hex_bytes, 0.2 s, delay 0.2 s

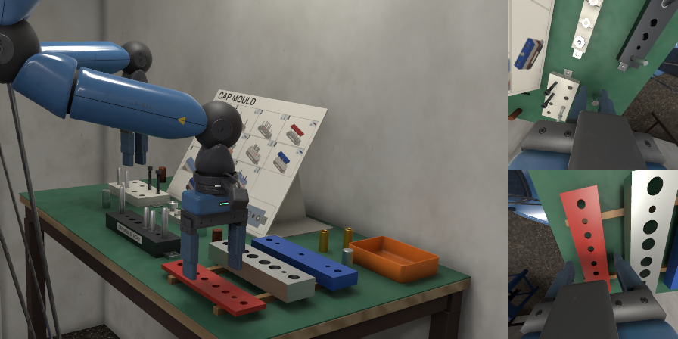R -50 365 975, 0 100 0, 81 0 59, 74. L -255 292 1422, 0 100 -1, -67 -1 -75, 24. Base. Camera 415, 1 21 98, 100 -4 0

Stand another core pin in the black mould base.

8008008008008008003675F16BE836800800800BD9800800800
